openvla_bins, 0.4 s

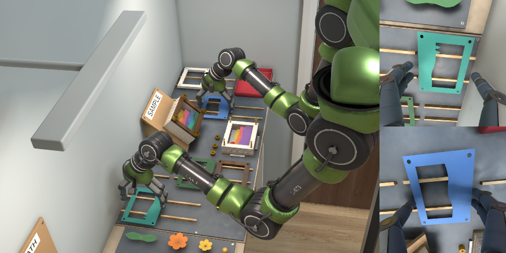R 97 -73 1827, 8 77 63, 97 8 -23, 106, tips 0 -61 146, 12 62 147, -12 62 147. L -142 223 1464, 8 77 63, -97 -8 23, 113, tips 0 65 146, 12 -65 147, -12 -64 147. Base. Camera 1128, -8 -77 -63

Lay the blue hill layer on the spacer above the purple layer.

135 109 116 128 128 128 181 128 130 128 128 127 127 128 127 127 128 128 128 128 128 128 228 128 128 128 128 128 128 128 128 128 128 128 128
